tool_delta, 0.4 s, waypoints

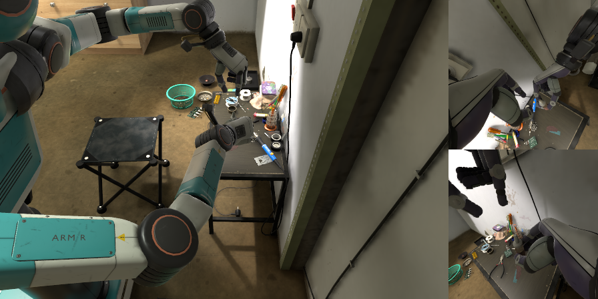R 29 608 703, -22 60 77, 96 -3 29, 14, tips 15 33 122, 24 62 123, 6 62 122, -8 29 66, -17 31 59. L 20 494 722, 0 100 0, -90 -1 44, 9, tips 15 -28 122, 15 -67 123, 6 -36 87, -9 -32 78, -18 -33 70. Camera 1223, 0 72 70, 100 0 0

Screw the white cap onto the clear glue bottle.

R499501499499500501487t500506498i499496499m500498499r499500499l501499501 L500498500500500501506t500505502i500494501m499497506r500500499l500500501
